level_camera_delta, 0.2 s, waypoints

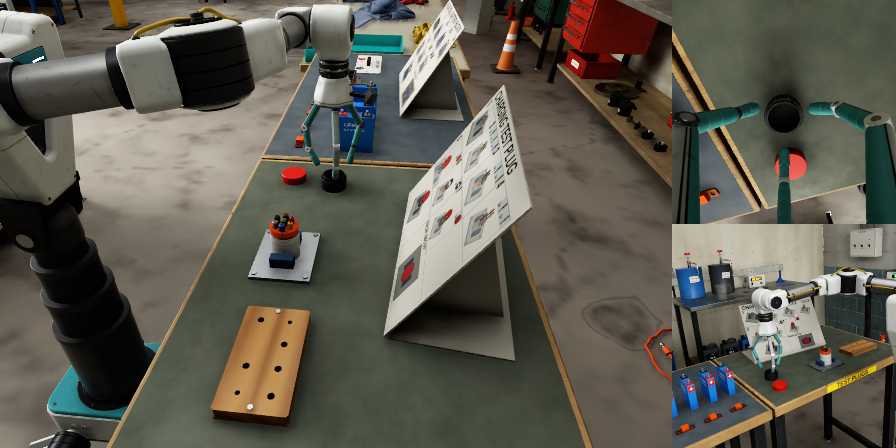R -4 488 898, 0 100 -1, -83 0 -56, 70, tips 0 -42 200, 36 21 199, -36 21 199. Base. Camera 545, 0 59 81, 100 0 0

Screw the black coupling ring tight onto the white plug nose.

R500503500500500500501t500500500i500500500m499500500 B500500500
